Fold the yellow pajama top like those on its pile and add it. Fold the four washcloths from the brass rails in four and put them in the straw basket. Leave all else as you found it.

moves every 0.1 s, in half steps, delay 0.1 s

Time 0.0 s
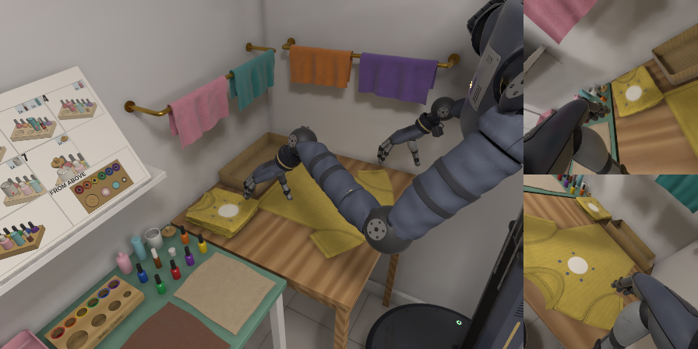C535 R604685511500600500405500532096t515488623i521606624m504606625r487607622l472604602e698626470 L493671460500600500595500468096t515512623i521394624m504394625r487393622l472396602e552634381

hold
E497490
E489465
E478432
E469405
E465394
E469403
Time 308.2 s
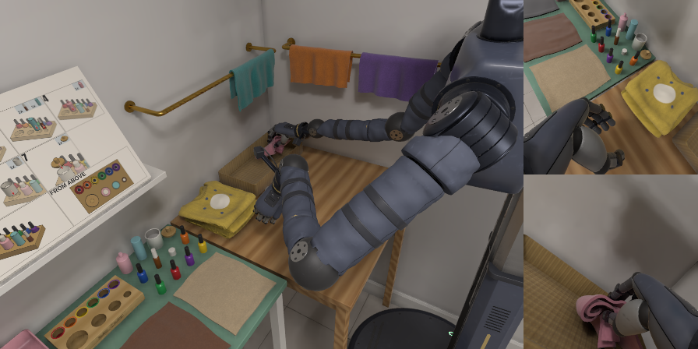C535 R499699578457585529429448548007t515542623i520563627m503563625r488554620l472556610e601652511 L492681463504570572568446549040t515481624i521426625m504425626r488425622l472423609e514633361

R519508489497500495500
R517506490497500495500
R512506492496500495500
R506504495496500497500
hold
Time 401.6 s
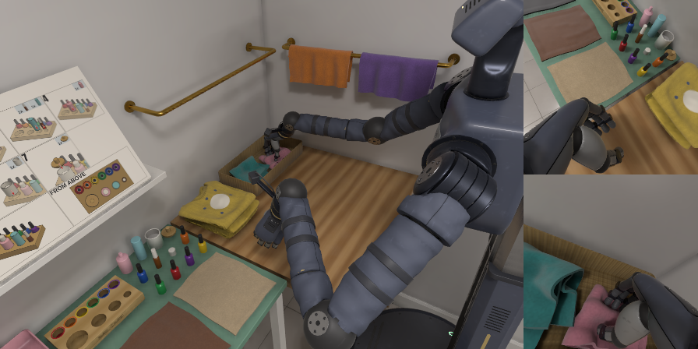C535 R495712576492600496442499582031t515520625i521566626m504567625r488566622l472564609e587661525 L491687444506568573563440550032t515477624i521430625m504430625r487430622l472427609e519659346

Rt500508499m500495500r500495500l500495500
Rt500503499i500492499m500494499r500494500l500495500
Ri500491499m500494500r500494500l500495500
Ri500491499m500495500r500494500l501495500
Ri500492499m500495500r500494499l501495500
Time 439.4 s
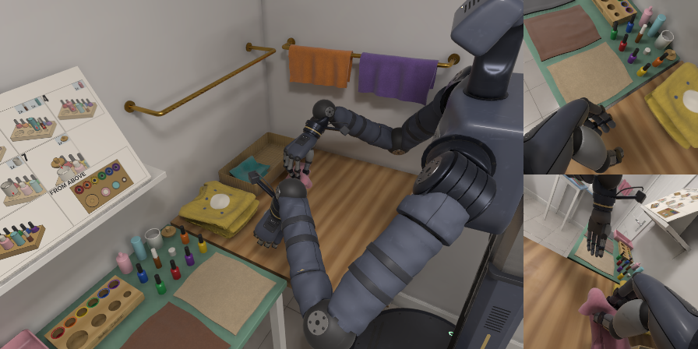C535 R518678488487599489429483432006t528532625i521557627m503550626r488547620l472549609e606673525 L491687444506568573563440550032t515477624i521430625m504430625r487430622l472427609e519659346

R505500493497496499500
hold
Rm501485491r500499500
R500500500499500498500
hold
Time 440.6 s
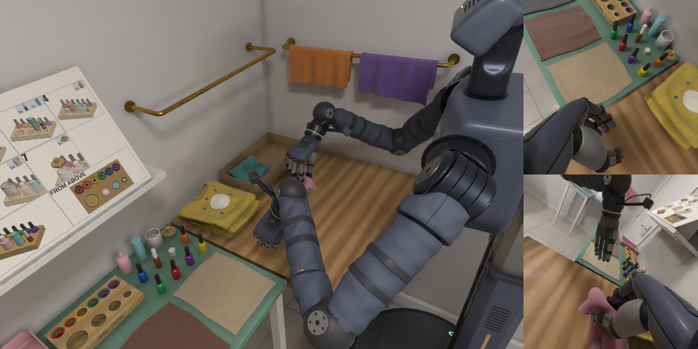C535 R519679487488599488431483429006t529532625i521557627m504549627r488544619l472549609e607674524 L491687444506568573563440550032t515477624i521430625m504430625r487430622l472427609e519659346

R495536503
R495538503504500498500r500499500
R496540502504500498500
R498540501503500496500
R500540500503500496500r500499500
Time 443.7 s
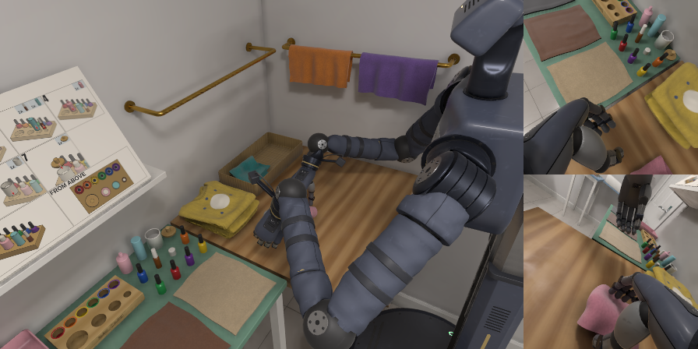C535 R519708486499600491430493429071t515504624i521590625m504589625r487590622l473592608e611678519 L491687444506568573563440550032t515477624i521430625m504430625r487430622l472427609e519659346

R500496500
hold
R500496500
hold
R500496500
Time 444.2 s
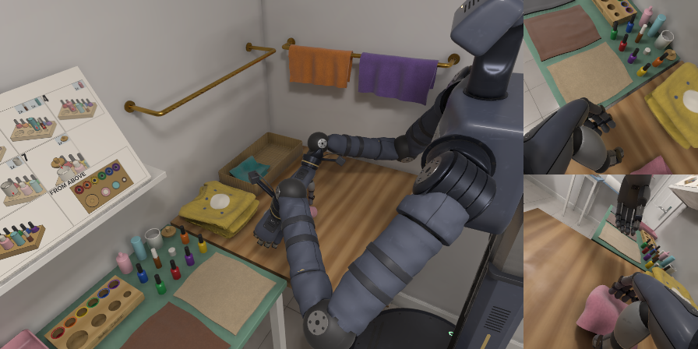C535 R519708486499600492430493429071t515504624i521590625m504589625r487590622l473592608e611678520 L491687444506568573563440550032t515477624i521430625m504430625r487430622l472427609e519659346

hold
R500496500
hold
R502496499
hold
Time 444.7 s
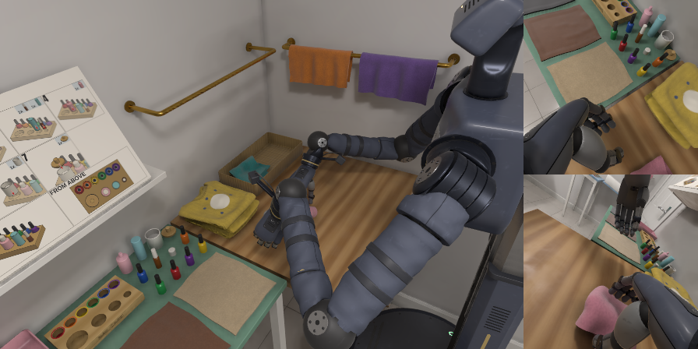C535 R519707486499600491430493429071t515504624i521590625m504589625r487590622l473592608e611678520 L491687444506568573563440550032t515477624i521430625m504430625r487430622l472427609e519659346

R501496502
R501492502
R501486502
R501480502
R501474502500502500500
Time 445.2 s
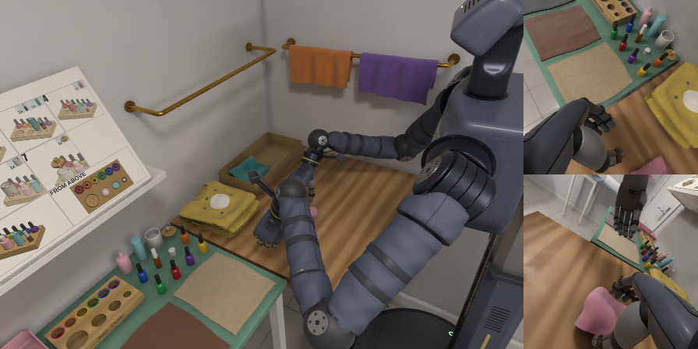C535 R519704486499600491430493429071t515504624i521590625m504589625r487590622l473592608e611677520 L491687444506568573563440550032t515477624i521430625m504430625r487430622l472427609e519659346

R501468502500504500500
R502466504
R502468504500502500500
R502474504500502500500
R503480501
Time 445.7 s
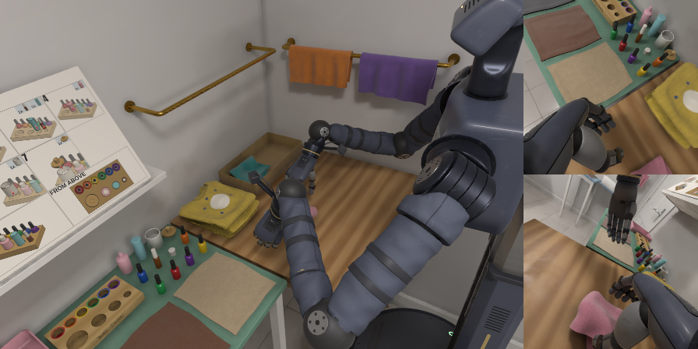C535 R520696487498600492429493430071t515504624i521590625m504589625r487590622l473592608e609676522 L491687444506568573563440550032t515477624i521430625m504430625r487430622l472427609e519659346

R501486502
R500494500
hold
hold
hold
R500500500499502498500
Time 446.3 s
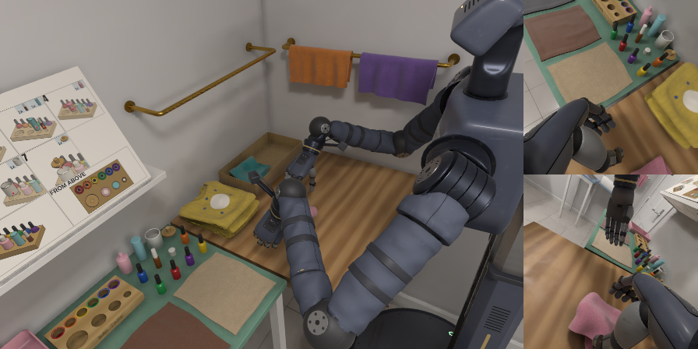C535 R520694487498600492429493430071t515504624i521590625m504589625r487590622l473592608e609675523 L491687444506568573563440550032t515477624i521430625m504430625r487430622l472427609e519659346

R498502501501506497500
R494506501501512493500
R491510500501518488500
R487514502502528486500
R483516501505538482500
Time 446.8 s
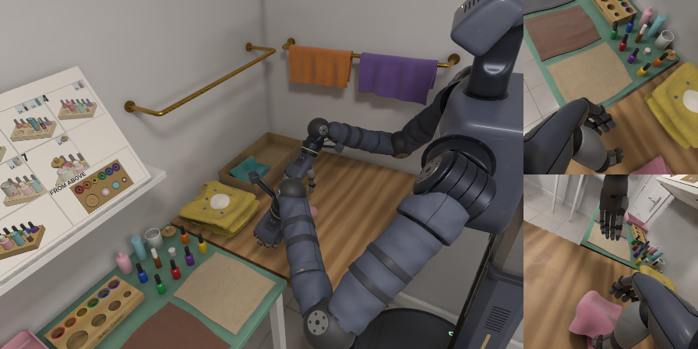C535 R519696487504600492421498439071t515504624i521590625m504589625r487590622l473592608e607675522 L491687444506568573563440550032t515477624i521430625m504430625r487430622l472427609e519659346

R477516502506546480500
R473516504506554480500
R469514504505562482500
R467512505507566486500e469502473
R465508506506570490500e468500475
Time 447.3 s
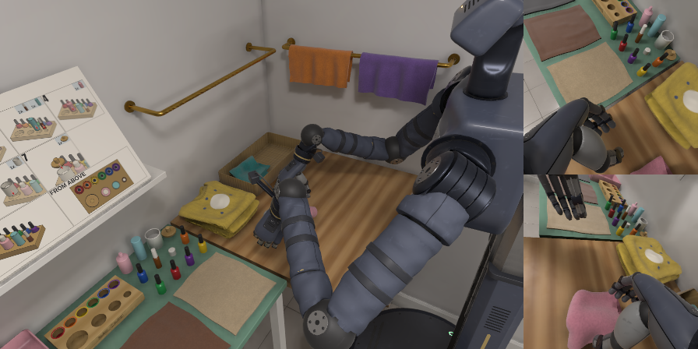C535 R513699488517598491404514477071t515504624i521590625m504589625r487590622l473592608e601676516 L491687444506568573563440550032t515477624i521430625m504430625r487430622l472427609e519659346

R463502507506570495500e469498473
R463498507506568499500e469498473
R465494506507564505500e472498474
R468492507506560508500e475498476
R472488507505552511500e479496479
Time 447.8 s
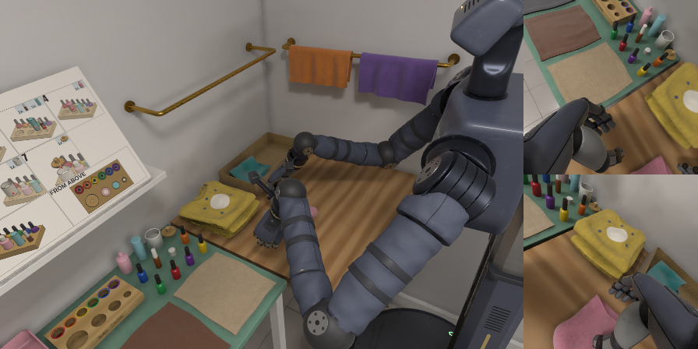C535 R503700490512598486411517543071t515504624i521590625m504589625r487590622l473592608e592676509 L491687444506568573562440550032t515477624i521430625m504430625r487430622l472427609e519659346

R477488507505542511500e483496484
R482490504503532510500e487498486
R488492503501522506500
R495496503502510504500
hold
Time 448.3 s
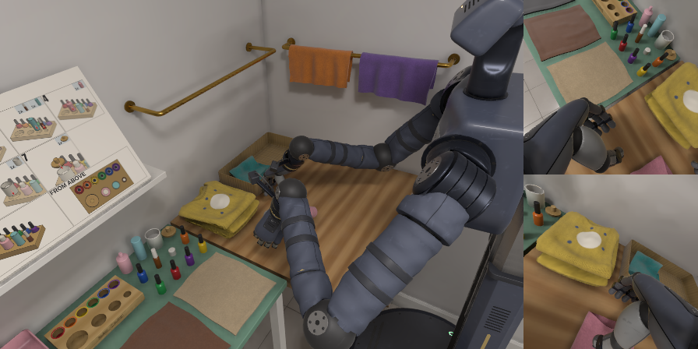C535 R497697491499599486428509569071t515504624i521590625m504589625r487590622l473592608e588675505 L491687444506568573562440550032t515477624i521430625m504430625r487430622l472427609e519659346

hold
R502502499t500503500i500496500m500497500r500497500l500495501
R502506499t500511500i500487500m500488500r500489500l500485501
R500510500t500512500i500487500m500488500r500489500l500486501
R500514500t500511500i501488500m500488500r500488500l500489500
R500516500t500510500i501488500m500488500r500488500l500491500
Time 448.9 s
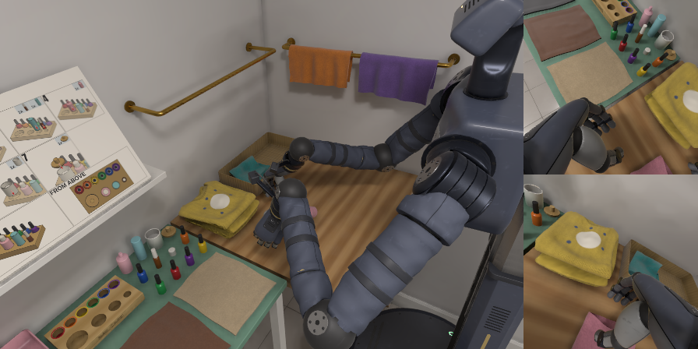C535 R497698491499599487428509569051t515513625i520578625m504579625r487581622l473578609e588676504 L491687444506568573563440550032t515477624i521430625m504430625r487430622l472427609e519659346

R500516500t500509500i500495500m500490500r500489500l500496500
R500516500t500509500i500495500m500495500r500494500l500496500
R500516500t500504500m500498500
R501518502t500502499i500499500m500499500
R501518502t501509498i500495499m500496499
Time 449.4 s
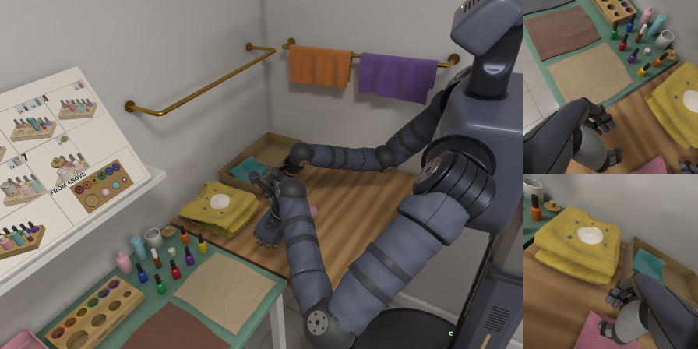C535 R497703491499599487428509569026t515526625i521567625m504567625r487567622l473569609e590677504 L491687444506568573563440550032t515477624i521430625m504430625r487430622l472427609e519659346

R502518499t500504499i500498500m500499500
R502516499t500508498i500496499m500499499
R500516500t499496501i500502500m500502500
R500518500m500501501
R500518500m500501501
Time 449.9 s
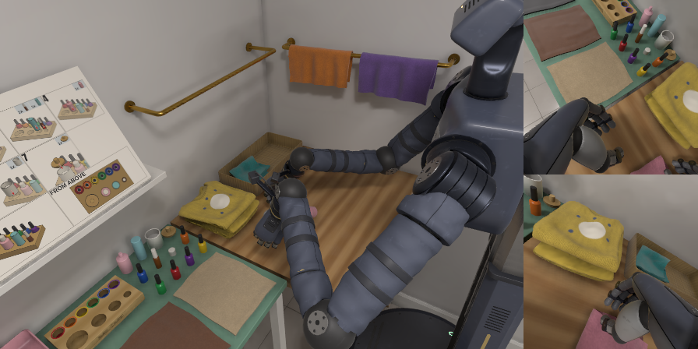C535 R497707491499599487428509569017t515533623i521564625m504565624r487567622l473569609e591678503 L491687444506568573563440550032t515477624i521430625m504430625r487430622l472427609e519659346

R500516500i500501501
R500514500
R500514500
R500512500
R500508500
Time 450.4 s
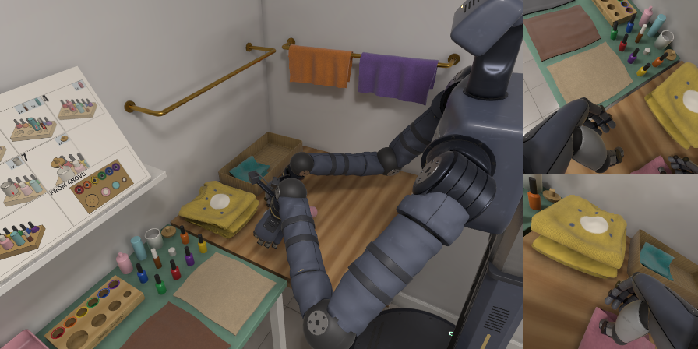C535 R497712492499599487428509569024t515528624i521567626m504566625r487567622l473569609e592678503 L491687444506568573563440550032t515477624i521430625m504430625r487430622l472427609e519659346

hold
hold
R502500499
hold
R500500500
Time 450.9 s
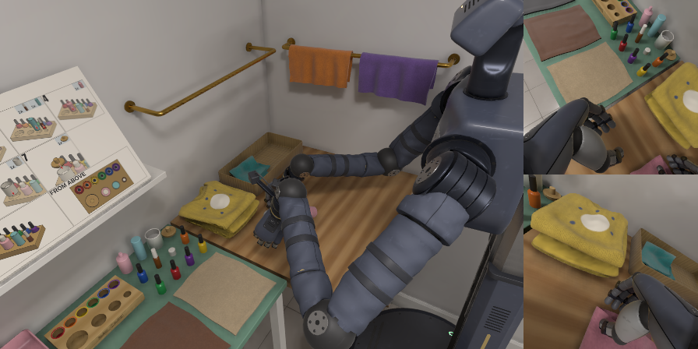C535 R497713491499599487428509569024t515528624i521567626m504566625r487567622l473569609e592679503 L491687444506568573563440550032t515477624i521430625m504430625r487430622l472427609e519659346

hold
R500502500
R502508499
R502512499
R502512499
R500508500
R500508500
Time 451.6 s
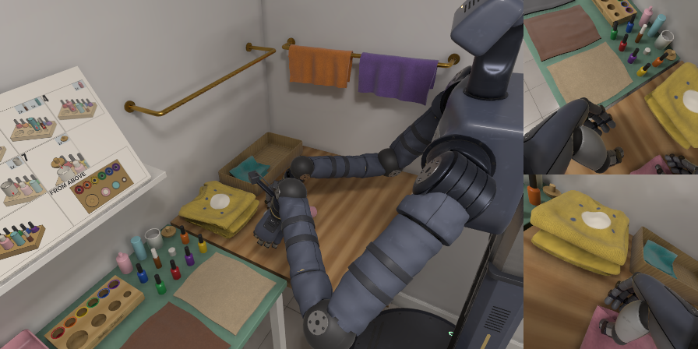C535 R497715491499599487428509569024t515528624i521567626m504566625r487567622l473569609e593679502 L491687444506568573563440550032t515477624i521430625m504430625r487430622l472427609e519659346

hold
hold
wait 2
Rt500504500i500494499m500496500r500494500l500495500
hold
Rt500504500i500494500m500495500r500494499l500494500
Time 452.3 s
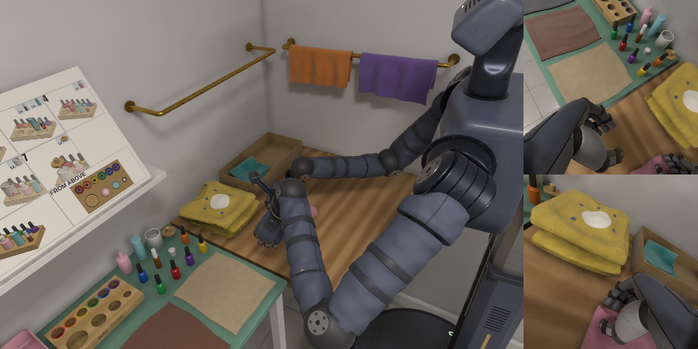C535 R497715491499599487428509569020t515528624i521563625m504564625r487564622l472566610e593679502 L491687444506568573563440550032t515477624i521430625m504430625r487430622l472427609e519659346

Rt501505500i500496500m500495500r500494499l500494500
Ri500496500m500495500r500494500l500494500
Rt501503500i500495500m500495500l500494500
Rt501501499i500495500m500495500r500495500l500494500
Ri500494500m500494500r500495500l500494500
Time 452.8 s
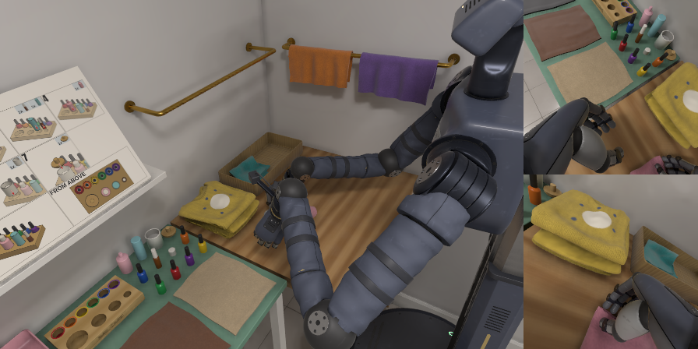C535 R497715491499599486428509569013t515530625i521557626m504558626r487556622l472558610e593679502 L491687444506568573563440550032t515477624i521430625m504430625r487430622l472427609e519659346

Ri500494500m500494500r500495500l500494500
Ri500494499m500494499r500495500l500495499
Ri500493498m500493499r500495500
Rt502517495i499490496m500495497
Rt504533488i498484493m501492495
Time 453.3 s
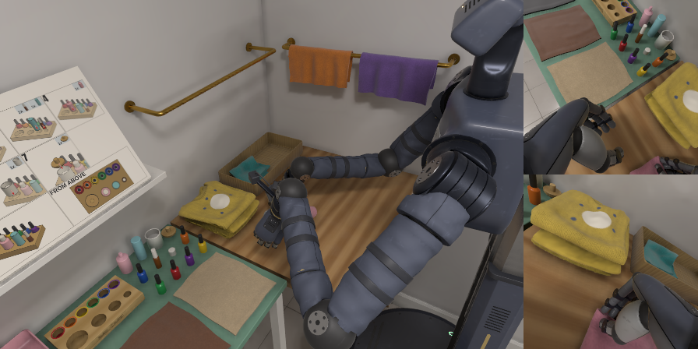C535 R497715491499599486428509569005t515529624i522549625m504549626r487548622l472549609e593679502 L491687444506568573563440550032t515477624i521430625m504430625r487430622l472427609e519659346

Rt506543479i497479489m501489493
Ri498479488
Rt506539479i499477488m500489494
hold
Ri497476487m499488494
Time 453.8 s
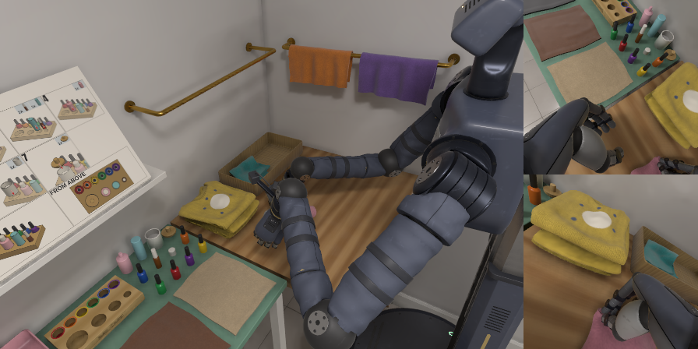C535 R497715491499599486428509569000t514538623i521548625m504548624r487547622l472549609e593679502 L491687444506568573563440550032t515477624i521430625m504430625r487430622l472427609e519659346

Rt507536480m502488494
R503506501
hold
hold
R500508500
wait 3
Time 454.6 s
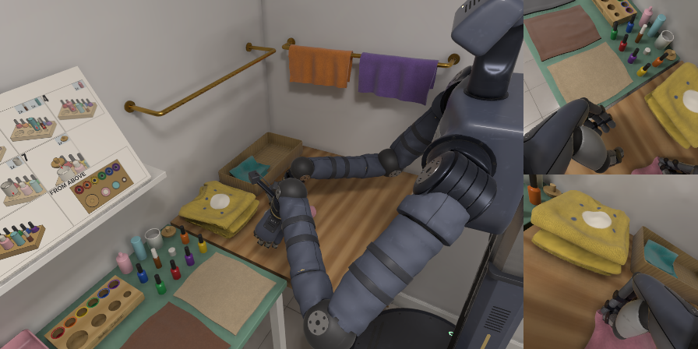C535 R497715491499599487428508569000t514540622i522548625m505547625r487547622l472549609e593679502 L491687444506568573563440550032t515477624i521430625m504430625r487430622l472427609e519659346

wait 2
R503500501503500501500
R504492498505500502500
R507482497507500505500
R509470496511500508500t506536479e509500509
R513462494513500509500e508500512
R514458493513500509500
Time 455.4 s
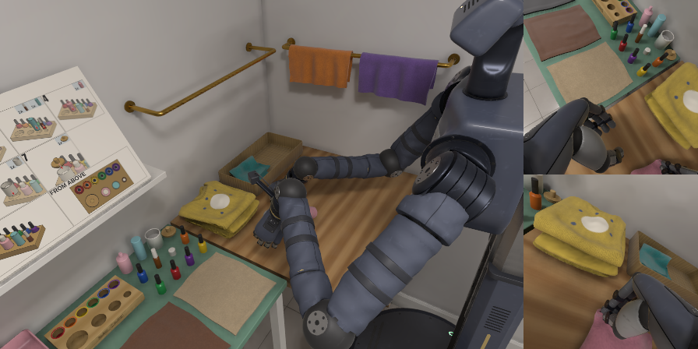C535 R498712491495600492428502570000t514540622i522548625m505547625r487547622l472549609e594680503 L491687444506568573562440550032t515477624i521430625m504430625r487430622l472427609e519659346

R514460493513500509500
R514460493516500510500
R518462491517500512500
R520462491515502513500
R521462492514502511500
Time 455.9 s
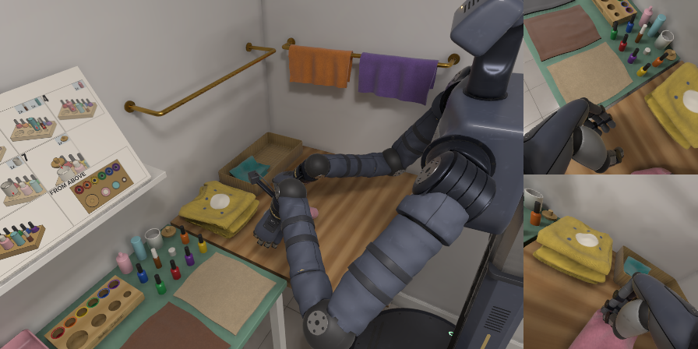C535 R502701489485599505429486569000t514540622i522548625m505547625r487547622l472549609e597680504 L491687444506568573562440550032t515477624i521430625m504430625r487430622l472427609e519659346

R521462492514500511500
R519466493514500511500
R519472493513500509500
R515478495511500508500
R512484497507500505500
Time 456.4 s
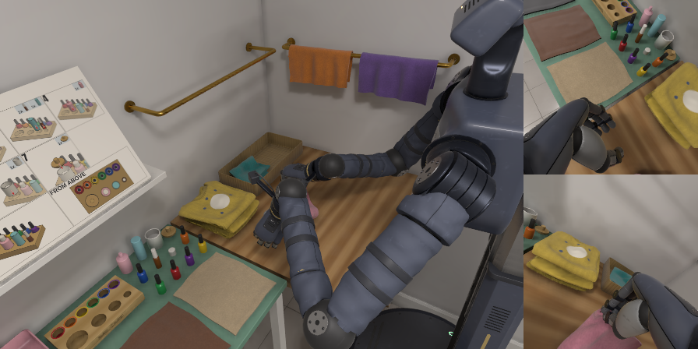C535 R507691488475595518432470566000t514541622i522548625m505548625r487547622l472549609e599681505 L491687444506568573563440550032t515477624i521430625m504430625r487430622l472427609e519659346

R506492499e499496507
hold
hold
hold
hold
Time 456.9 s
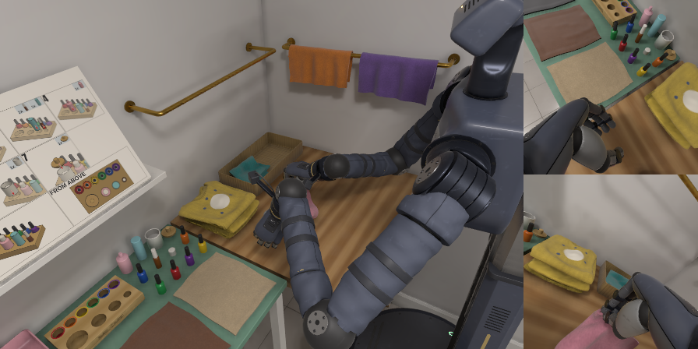C535 R508689487473594521432466565000t514541622i522548625m505548625r487547622l472549609e600681506 L491687444506568573563440550032t515477624i521430625m504430625r487430622l472427609e519659346

R500498500
R500490500e500492500 L500492500e500492500
R500476500e500478500 L500476500e500476500
R500462500e500464500 L500460500e500462500
R502450499e497456499 L502450499e498456501
R502448499e496456500 L502448499e498456501
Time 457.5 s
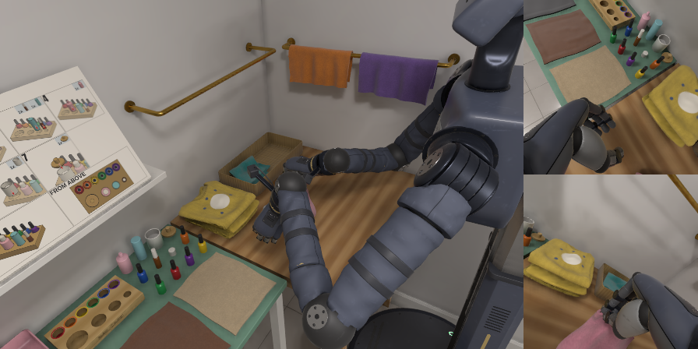C535 R508684487473594521432466565000t514541622i522548625m505548625r487547622l472549609e599677506 L491682444506568573562440550032t515477624i521430625m504430625r487430622l472427609e518654346

R500454500e497458499 L500454500e498458501
R498458501e500458500 L500458500e500458500
R500458500e500458500 L500458500e500458500
R500460500e500458500 L500460500e500460500
R502460499e500460500 L501460502e500460500
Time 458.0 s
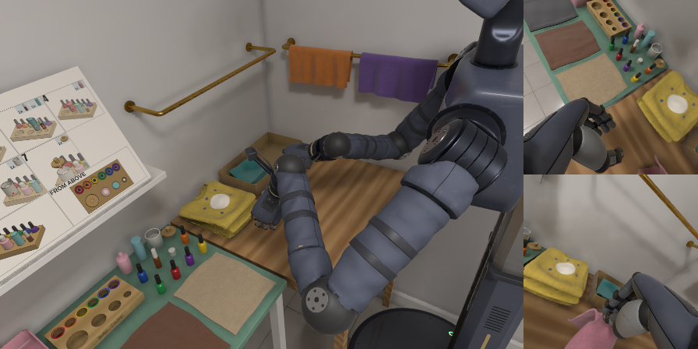C535 R508672487473594521432466565000t514541622i522548625m505548625r487547622l472549609e599665506 L491669444506568573562440550032t515477624i521430625m504430625r487430622l472427609e518643346

R500462500e503460501 L501464502e502460499
R501472502e507462501 L500474500e505462497
L500488500
hold
hold
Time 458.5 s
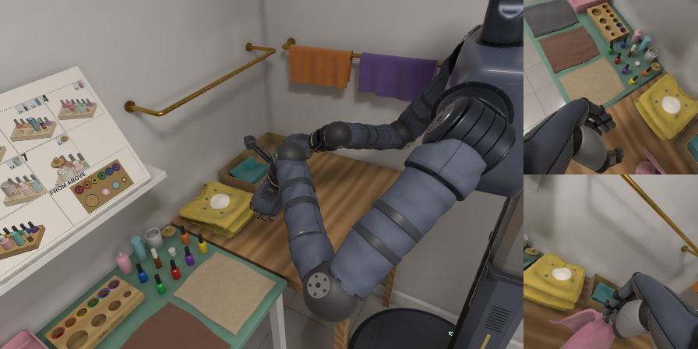C535 R509664488473594521432466565000t514541622i522548625m505548625r487547622l472549609e600656506 L491662444506568573563440550032t515477624i521430625m504430625r487430622l472427609e519633346

hold
hold
hold
hold
hold
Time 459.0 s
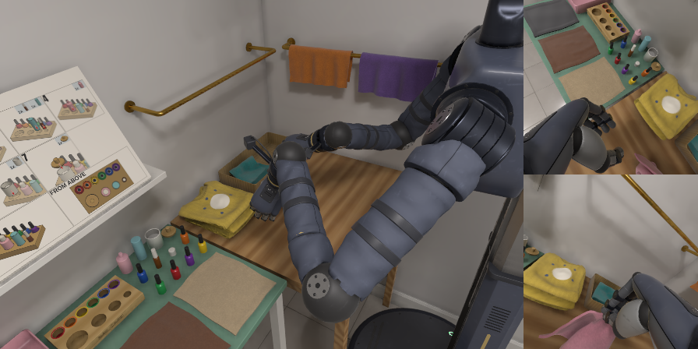C535 R508664488473594521432466565000t514541622i522548625m505548625r487547622l472549609e600656506 L491662444506568573563440550032t515477624i521430625m504430625r487430622l472427609e519634346

hold
hold
hold
hold
hold
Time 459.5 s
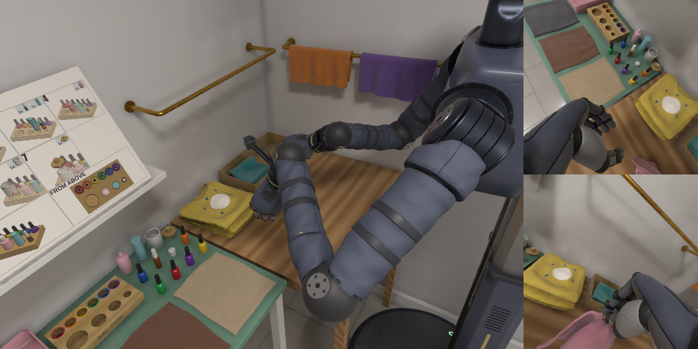C535 R508664488473594521432466565000t514541622i522548625m505548625r487547622l472549609e600656506 L491662444506568573563440550032t515477624i521430625m504430625r487430622l472427609e519634346

hold
hold
hold
hold
hold
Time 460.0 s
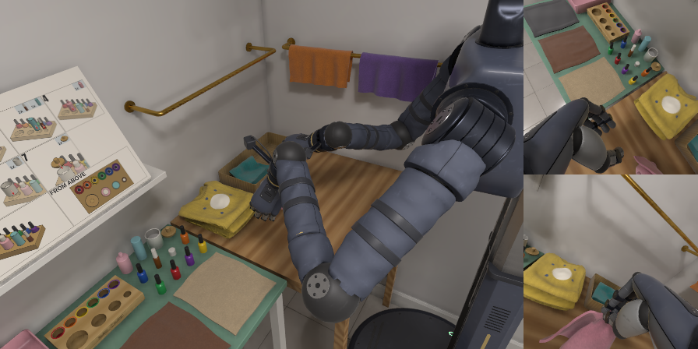C535 R508664488473594521432466565000t514541622i522548625m505548625r487547622l472549609e600656506 L491662444506568573563440550032t515477624i521430625m504430625r487430622l472427609e519634346

hold
hold
hold
hold
hold
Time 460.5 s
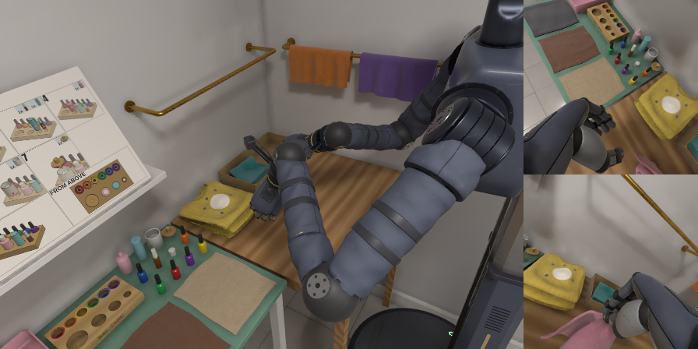C535 R508664488473594521432466565000t514541622i522548625m505548625r487547622l472549609e600656506 L491662444506568573563440550032t515477624i521430625m504430625r487430622l472427609e519634346

hold
hold
hold
hold
hold
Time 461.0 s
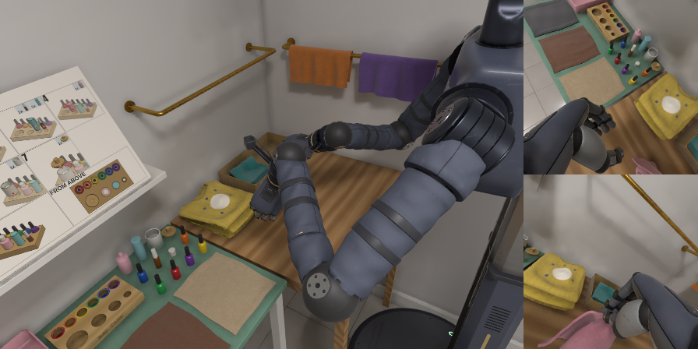C535 R508664488473594521432466565000t514541622i522548625m505548625r487547622l472549609e600656506 L491662444506568573563440550032t515477624i521430625m504430625r487430622l472427609e519634346

hold
hold
hold
hold
R502492499504500503500
